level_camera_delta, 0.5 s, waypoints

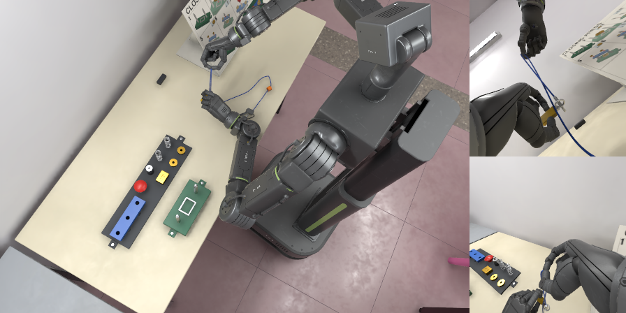R 7 1072 688, -21 74 -64, -95 0 30, 0, tips 15 33 91, 18 42 92, 6 38 53, -8 36 47, -18 35 43. L -14 1218 664, -72 47 51, 39 88 -27, 5, tips 16 -26 90, 16 -50 92, 6 -38 53, -8 -36 47, -18 -35 43. Base. Camera 1292, 7 94 35, 100 -8 0

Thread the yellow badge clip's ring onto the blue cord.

R500517500500500500501t500508495i499493495m500500500r500499501l500500500 L500500500500500500495t499495498i500505498m500500500r500500500l500500500 B500500500
